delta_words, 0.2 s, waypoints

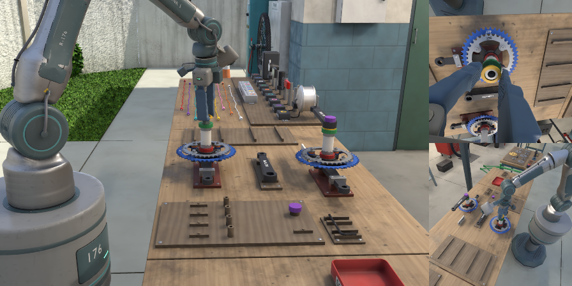R -18 342 1319, 4 99 12, 30 -13 95, 36. Base. Camera 513, 0 32 95, 100 0 0

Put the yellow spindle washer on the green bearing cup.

R away 1 tipaway 0 close 2 B500500500
